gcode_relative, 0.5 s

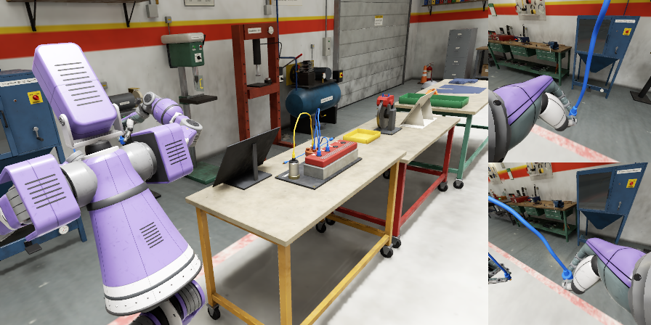R 548 -356 373, -13 57 -81, 98 19 -3, 8, tips 14 31 124, 15 62 125, 7 45 63, -10 38 58. L 504 -100 262, 38 -48 -79, -84 -54 -8, 3, tips 15 -34 124, 16 -57 125, 7 -45 63, -10 -38 58. Base. Camera -853 440 791, 61 -71 -35, -77 -63 -7

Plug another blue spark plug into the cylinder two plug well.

T1 G91 G1 X0.0 Y0.0 Z0.0 A0.0 B0.0 C0.0 S0.0
T2 G91 G1 X0.0 Y0.0 Z0.0 A0.0 B0.0 C0.0 S0.0
M100 (base) 166.0 -4.4 -8.7
